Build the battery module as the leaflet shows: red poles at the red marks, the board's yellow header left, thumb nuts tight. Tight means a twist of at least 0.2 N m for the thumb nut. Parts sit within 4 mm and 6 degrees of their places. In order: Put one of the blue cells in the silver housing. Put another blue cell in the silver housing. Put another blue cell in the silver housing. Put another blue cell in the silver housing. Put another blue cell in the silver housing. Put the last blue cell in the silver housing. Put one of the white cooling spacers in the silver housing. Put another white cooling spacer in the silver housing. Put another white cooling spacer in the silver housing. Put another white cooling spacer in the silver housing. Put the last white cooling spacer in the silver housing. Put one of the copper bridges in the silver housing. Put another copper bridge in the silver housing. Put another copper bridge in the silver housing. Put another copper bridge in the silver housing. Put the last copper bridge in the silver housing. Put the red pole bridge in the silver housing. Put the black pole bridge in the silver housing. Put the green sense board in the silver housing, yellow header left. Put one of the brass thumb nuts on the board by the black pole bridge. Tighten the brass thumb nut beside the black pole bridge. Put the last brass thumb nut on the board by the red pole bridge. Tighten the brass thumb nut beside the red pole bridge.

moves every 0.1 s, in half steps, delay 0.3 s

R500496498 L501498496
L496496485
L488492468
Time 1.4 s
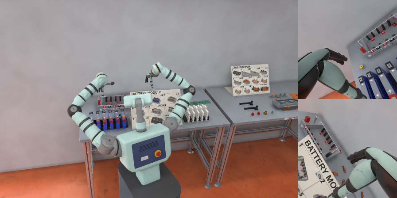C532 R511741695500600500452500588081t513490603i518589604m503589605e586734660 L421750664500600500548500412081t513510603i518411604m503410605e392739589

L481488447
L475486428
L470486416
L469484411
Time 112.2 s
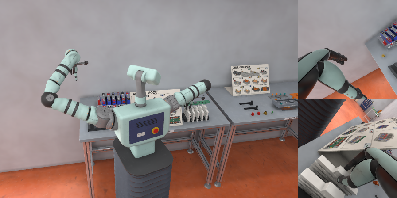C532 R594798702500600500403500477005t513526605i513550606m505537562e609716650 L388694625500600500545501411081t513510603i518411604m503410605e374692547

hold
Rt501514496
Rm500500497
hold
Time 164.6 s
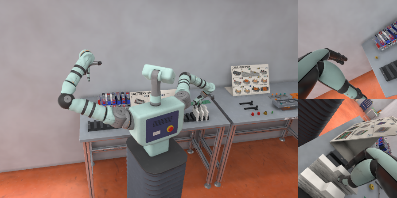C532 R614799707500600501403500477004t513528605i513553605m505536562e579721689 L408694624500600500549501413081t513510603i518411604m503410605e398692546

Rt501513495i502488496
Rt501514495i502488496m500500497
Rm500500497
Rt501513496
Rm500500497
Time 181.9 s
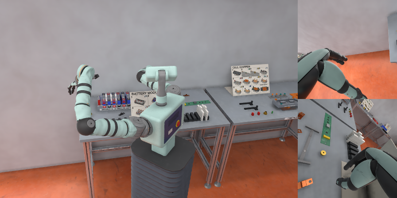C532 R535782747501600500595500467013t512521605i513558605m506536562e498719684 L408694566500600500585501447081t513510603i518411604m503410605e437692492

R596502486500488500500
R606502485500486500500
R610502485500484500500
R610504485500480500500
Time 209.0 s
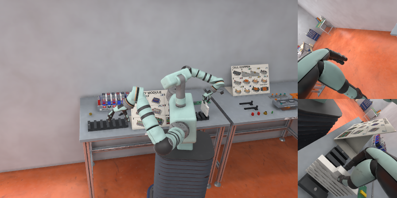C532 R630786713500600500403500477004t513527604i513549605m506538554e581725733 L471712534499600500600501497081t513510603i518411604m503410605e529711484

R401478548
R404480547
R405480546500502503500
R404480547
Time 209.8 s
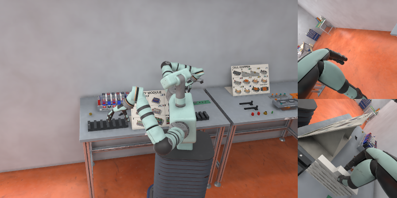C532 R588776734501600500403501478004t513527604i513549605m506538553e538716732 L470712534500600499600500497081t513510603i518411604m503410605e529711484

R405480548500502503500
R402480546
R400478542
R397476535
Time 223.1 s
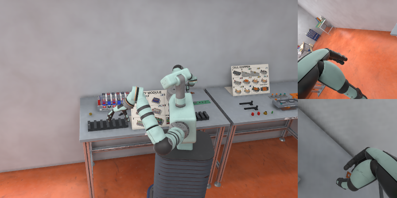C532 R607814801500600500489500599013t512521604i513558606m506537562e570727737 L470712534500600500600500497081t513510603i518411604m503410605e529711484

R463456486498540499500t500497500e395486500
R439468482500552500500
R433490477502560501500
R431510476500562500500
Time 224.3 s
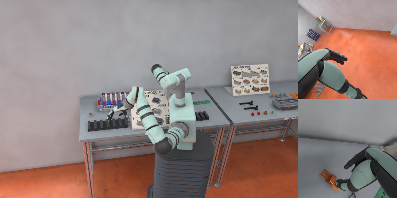C532 R578814792500600501569499573018t512518604i513560606m506537563e525726730 L470712534500600499600500497081t513510603i518411604m503410605e529711483

R501508498499500502500
R500518497
R501524498
R501526498
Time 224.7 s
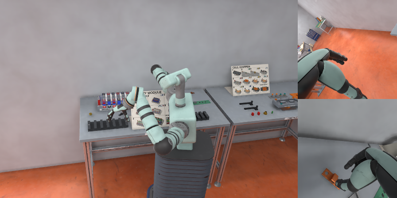C532 R578815792500600500569500572018t512518604i513560606m506537563e525726731 L470712534500600500600500497081t513510603i518411604m503410605e529711483

R502522497
R501518498
R501510498
hold
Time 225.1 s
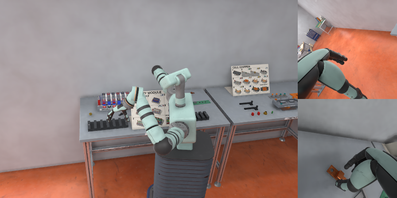C532 R578821792500600500569500573018t512518604i513560606m506537563e528728732 L470712534500600500600500497081t513510603i518411604m503410605e529711483

hold
Rt501503500i500496500
Rt501505500i500494500
Rt500505500
Rt500504500i500494500
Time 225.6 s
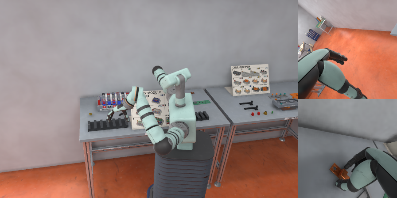C532 R577822792500600500569500573017t512518604i513560606m506537563e528729733 L470712534500600500600500497081t513510603i518411604m503410605e529711483

Rt499504500i500494500
Rt500503500i500494500
Rt500501500i500497499
Rt501505499i501493498m500500499
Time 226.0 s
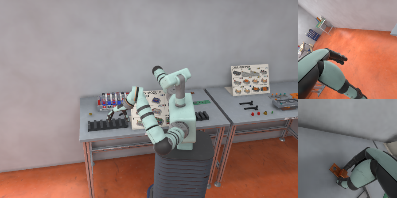C532 R577822792500600500569500573010t513523604i513554606m506537563e528729733 L470712534500600500600500497081t513510603i518411604m503410605e529711483

Rt501509497i502490496m500500497
Rt501511497i502489496
Rt501512496i502488496m500500497
R503494500t501512497m500500497
R503482500
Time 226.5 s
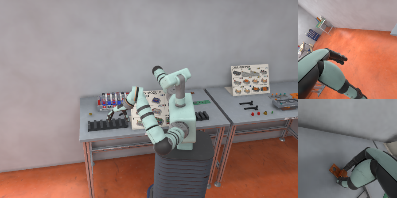C532 R577822792500600500569500573008t513523604i513551605m506537560e528729733 L470712534500600500600500497081t513510603i518411604m503410605e529711483

R500468497m500500497
R487456494500498500500
R472448491500494500500
R453442484500492500500m500500498
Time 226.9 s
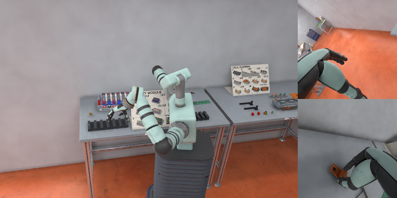C532 R577819792500600500569500573008t513524604i513551605m506537557e527728732 L470712534500600499600500497081t513510603i518411604m503410605e529711483

R434440479500490500500
R423440478500486500500
R417442476498484499500m500500498
R413442474498484499500
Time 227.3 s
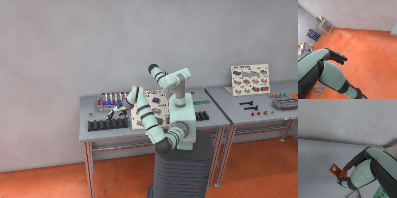C532 R567807789500600500564500577008t513524604i513551605m506537555e516721724 L470712534500600499600500497081t513510603i518411604m503410605e529711483

R411442474499482502500
R411444474499480502500e461470434
R412444475500480500500e465476434
R411444477500478500500e467482433
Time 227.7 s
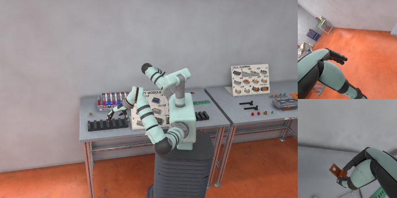C532 R547794785500600500554500584008t513524604i513551605m506537553e504714710 L470712534500600499600500497081t513510603i518411604m503410605e529711483

R411444474498478499500e471484433
R411448474498478499500
R408454475499478502500
R405464475499478502500
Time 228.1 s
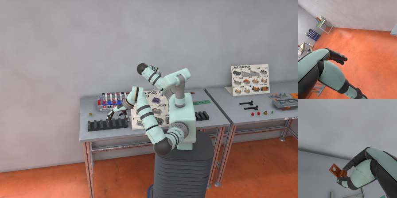C532 R527782779500600500540500592008t513524604i513551605m506537553e497709695 L470712534500600499600500497081t513510603i518411604m503410605e529711483

R401476474500476500500
R399490473500476500500e484510460
R399502473499478502500e487512466
R401514474499478502500e486518471
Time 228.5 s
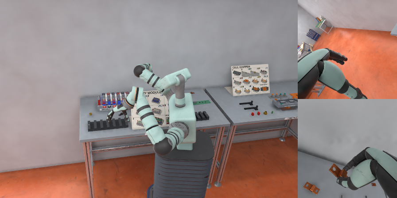C532 R505775774501600500523500597008t513524604i513551605m506537553e492709682 L470712534500600500600500497081t513510603i518411604m503410605e529711483

R401522474499478502500
R402526476500480503500
R403528474500480503500
R403528474499482502500
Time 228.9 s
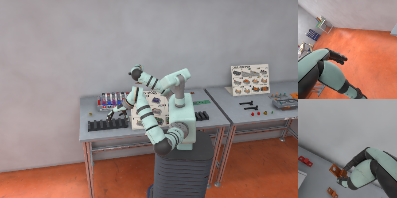C532 R482778768501600500506500600008t513524604i513551605m506537553e488713675 L470712534500600500600500497081t513510603i518411604m503410605e529711483

R403528474499482502500e487540494
R407528476502484501500e488542499
R411526477500486503500e490542503
R422522479500488503500e490542510
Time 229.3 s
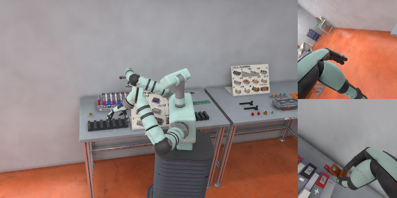C532 R459785763501600499492501600008t513524604i513551605m506537553e485722672 L470712533500600500600500497081t513510603i518411604m503410605e529711483

R434518483500492503500e494536513
R448514488499494502500e497532515
R461508492499494502500
R482504497
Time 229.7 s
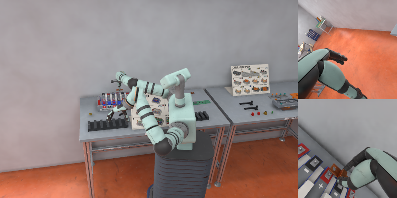C532 R441791758501600500483500599008t513524604i513551605m506537553e483731673 L470712533500600500600500497081t513510603i518411604m503410605e529711483

hold
R503496500
hold
R503496500502500501500
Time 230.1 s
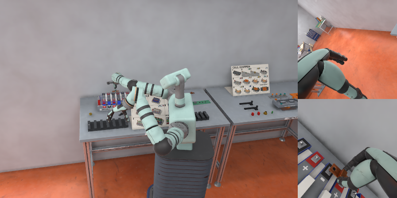C532 R435792757500600499481501598008t513524604i513551605m506537553e483734675 L470712534500600500600500497081t513510603i518411604m503410605e529711483

hold
R503500500502502501500
R503506500506506502500
R503508500507506500500
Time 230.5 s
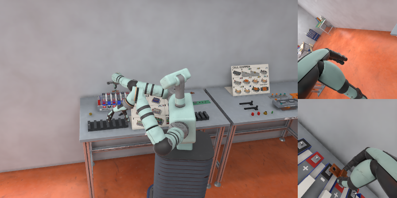C532 R435792757500600500481500598008t513524604i513551605m506537553e483734675 L470712533500600500600500497081t513510603i518411604m503410605e529711483

R503506500
R503506502
R503508502
R503508500
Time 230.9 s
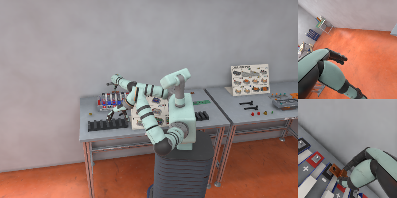C532 R435794757500600504484496599008t513524604i513551605m506537553e482737673 L470712533500600500600500497081t513510603i518411604m503410605e529711483

R503508500
R503504500
R503500500
hold
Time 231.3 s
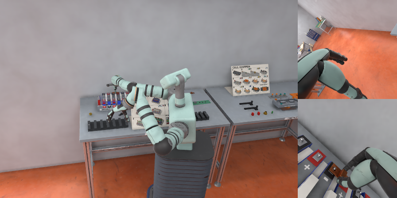C532 R435797757500600504484496599008t513524604i513551605m506537553e482739673 L470712534500600500600500497081t513510603i518411604m503410605e529711483

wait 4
R504498501
hold
hold
R503498502t501509498i501492498m500501499
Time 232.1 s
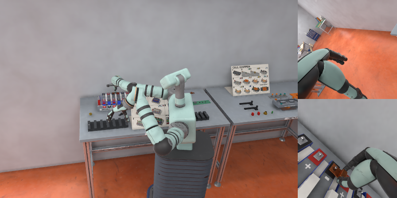C532 R435797757500600504484496599008t513524604i513551605m506537553e482739673 L470712533500600500600500497081t513510603i518411604m503410605e529711483

R503496502t500503499i500497499m500501500
Rt500499500i500501500m500499500
Rt500498500i500501500m500499501
Rt500498500i500502500
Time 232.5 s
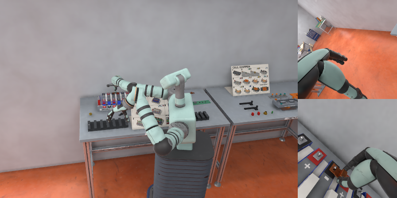C532 R435797757500600504484496599009t513524604i513552606m506538553e482739673 L470712533500600500600500497081t513510603i518411604m503410605e529711483

Rt500498500i500502500
Rt500495500i500507500m500500501
Rm500500504
Rt500497500m500500505
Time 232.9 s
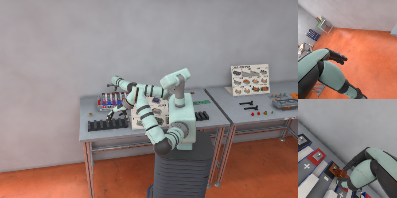C532 R436797757500600504484496599012t513521604i513554606m506537554e482739673 L470712533500600500600500497081t513510603i518411604m503410605e529711483

Rm499499506
R503494500m499500505
R504474501
R512454504
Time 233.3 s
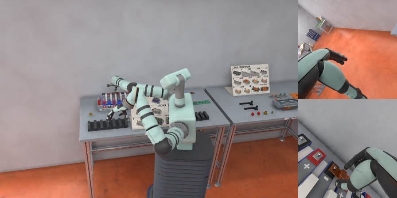C532 R436797757500600504484496599018t513518604i513560606m506536558e482739673 L470712533500600500600500497081t513510603i518411604m503410605e529711483

R544454514m500500501e504454498
R577464527500498500500m500500501
R595480535
R605492539498498499500
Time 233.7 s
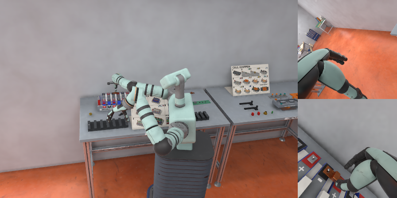C532 R440790759500600504484496599019t513517604i513561606m505536561e483732672 L470712533500600500600500497081t513510603i518411604m503410605e529711483

R606500540498496499500
R605502539498496499500e528440544
R606502537498496499500e536438560
R607502538e545442568
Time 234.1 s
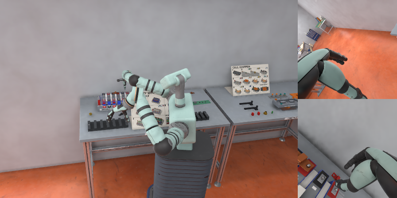C532 R462788766499600503481497598019t513517604i513561606m505536562e486720676 L470712533500600500600500497081t513510603i518411604m503410605e529711483

R607502538498496499500e553448574
R606504537
R606504537500496497500
R606504537500494497500
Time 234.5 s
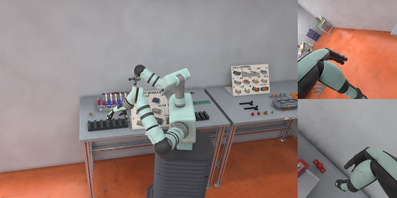C532 R485789775499600502479498598019t513517604i513561606m505536562e497705691 L470712534500600500600500497081t513510603i518411604m503410605e529711483

R606502537
R606502537500496500500
R606502537500496500500e546504557
R606502537498496499500
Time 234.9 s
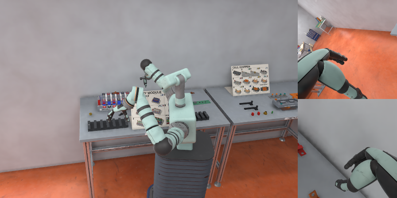C532 R508790783500600501476499597019t513517604i513561606m505536562e506703704 L470712534500600500600500497081t513510603i518411604m503410605e529711483

R606502537
R606502537500498500500
R601502537500498500500
R594500534500498500500
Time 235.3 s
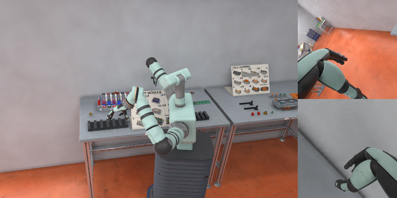C532 R532791791500600500473500596019t513517604i513561606m505536562e518704716 L470712534500600500600500497081t513510603i518411604m503410605e529711483

R579500526
R558500518
R530498509
R512496501
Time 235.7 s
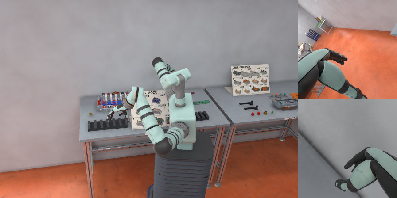C532 R552792799500600499471500596019t513517604i513561606m505536562e530708726 L470712534500600500600500497081t513510603i518411604m503410605e529711483

hold
R500496497500498500500
hold
hold
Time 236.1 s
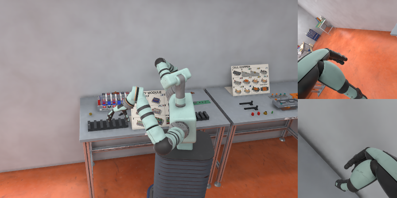C532 R556792800500600500472500596019t513517604i513561606m505536562e532710727 L470712534500600500600500497081t513510603i518411604m503410605e529711483

hold
hold
hold
R500496497
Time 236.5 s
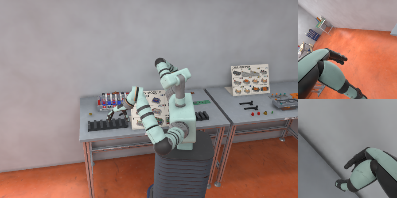C532 R556792800500600500471500596019t513517604i513561606m505536562e533710727 L470712534500600500600500497081t513510603i518411604m503410605e529711483

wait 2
R503496500
hold
B497499500
B489497500
B477494500
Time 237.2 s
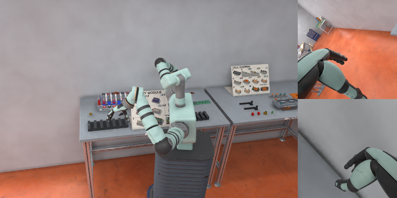C532 R556792800500600500471500596019t513517604i513561606m505536562e532709727 L470712534500600500600500497081t513510603i518411604m503410605e529711483

B466492500
B456490500
B448487499
B443486499
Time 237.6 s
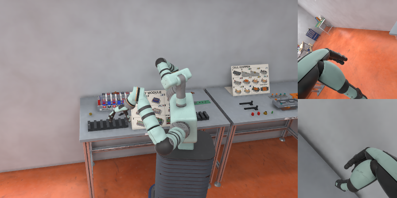C532 R562792801501600500471500596019t513517604i513561606m505536562e542709730 L475713535500600500600500497081t513510603i518411604m503410605e539711485

B440485500
B440485500
B443486500
B448488499
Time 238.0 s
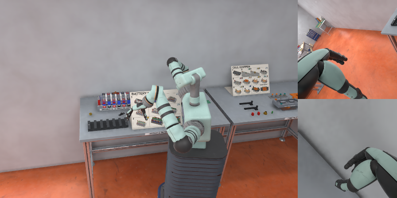C532 R588792806500600500471500596019t513517604i513561606m505536562e567709735 L502711540499600500600501496081t513510603i518411604m503410605e564711491

B455489499
B464491500
B475494500
B488497500
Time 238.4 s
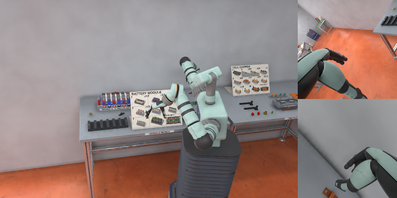C532 R613792812500600500471500596019t513517604i513561606m505536562e591709740 L527711546499600499600501496081t513510603i518411604m503410605e586711496

hold
hold
hold
hold
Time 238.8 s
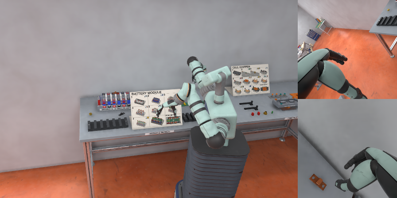C532 R622792814499600500471500596019t513517604i513561606m505536562e597709741 L537711548499600499600501496081t513510603i518411604m503410605e593711497

hold
hold
hold
hold
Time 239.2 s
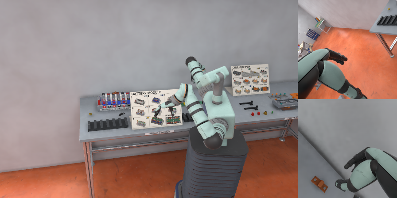C532 R621792813500600500471500596019t513517604i513561606m505536562e598709741 L534712548500600500600500496081t513510603i518411604m503410605e593711497

hold
R501498498
R504514498
R504532498
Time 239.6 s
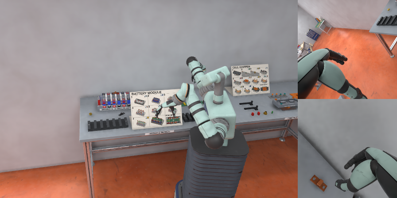C532 R621792814500600500471500596019t513517604i513561606m505536562e597709741 L534712548500600500600500496081t513510603i518411604m503410605e593711497

R503544500
R500552500
R501554498
R501550498
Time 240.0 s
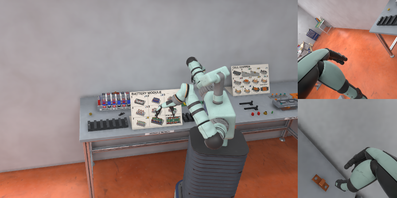C532 R621798813500600500471500596019t513517604i513561606m505536562e599712743 L535712548500600500600500496081t513510603i518411604m503410605e593711497

R501542498
R501532498
R501516498
hold
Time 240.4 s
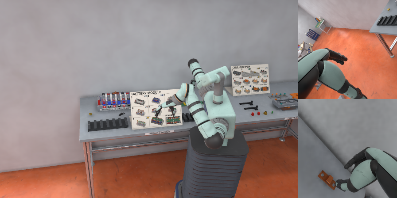C532 R621810814500600500471500596019t513517604i513561606m505536562e604717747 L535712548500600500600500496081t513510603i518411604m503410605e593711497

hold
R502506497
R503518495
R504524498
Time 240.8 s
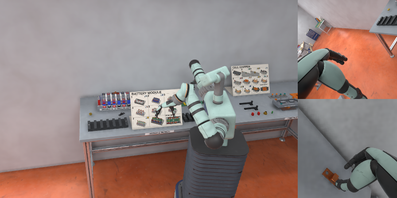C532 R620814814500600500471500596019t513517604i513561606m505536562e605719747 L535712548500600500600500496081t513510603i518411604m503410605e593711497

R503524499e529508508
R504522498e531506507
R501518498e525506505
R501510498e515504503
